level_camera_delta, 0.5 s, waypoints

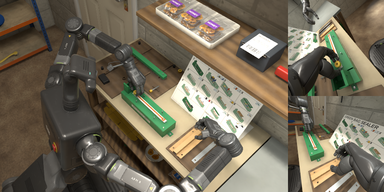R 237 1049 655, -46 86 23, 17 -17 97, 35, tips 15 22 124, 21 72 125, 4 72 125, -12 73 122, -28 74 109. L -51 1108 945, -2 100 2, -67 -3 74, 31, tips 15 -24 124, 24 -70 125, 6 -69 125, -10 -40 64, -22 -39 59. Base. Camera 2000, 0 77 63, 100 0 0

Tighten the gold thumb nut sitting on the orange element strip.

R501501500500500500501t500500500i500500500m500500500r500500500 L500503500500406499495t500495500i500504500m500504500r500500502l501500501 B500500500
